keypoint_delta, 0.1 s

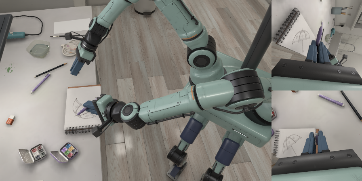R -267 756 713, -54 77 -34, -30 20 93, 13. L -169 707 494, -73 47 49, -30 -87 39, 9. Camera 846, 0 78 62, 100 0 0

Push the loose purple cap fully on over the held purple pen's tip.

R494490451522494475526495448 L503505498505506500499490507
